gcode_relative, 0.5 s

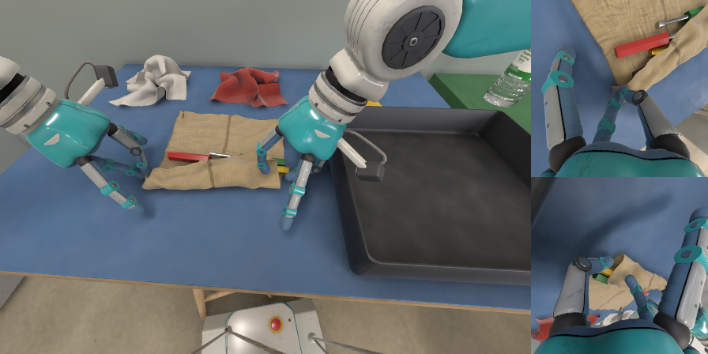R 354 -64 27, 6 40 -91, 16 90 41, 28, tips 0 -21 123, 96 0 109, 0 21 123, -97 0 108. L 392 159 26, 8 -41 -91, 17 -89 41, 0, tips 0 5 125, 76 0 122, 0 -4 127, -75 0 122. Base. Head -9 52. Camera 151 -11 277, 61 -9 -79, -15 -99 0

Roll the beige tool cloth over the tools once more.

T1 G91 G1 X0.9 Y5.9 Z-3.0 A0.0 B0.0 C0.0 S27.6
